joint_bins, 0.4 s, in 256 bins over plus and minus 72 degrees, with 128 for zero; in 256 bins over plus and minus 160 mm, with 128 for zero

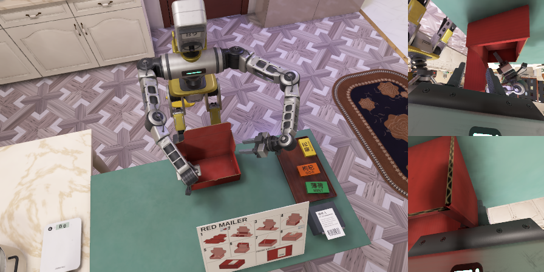R joints 86 0 -114 30 -57 106 25, 483 -99 811, -56 -4 -83, 6 -100 0, 9. L joints 99 44 -112 68 -23 85 70, 473 175 935, -34 -75 -57, 87 -48 12, 48. Torso joints 329. Base. Camera 996 -61 1960, -51 5 -86, 15 99 -3

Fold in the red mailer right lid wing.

128 128 128 128 128 128 128 10 123 87 125 77 101 165 81 95 128 128 128 128
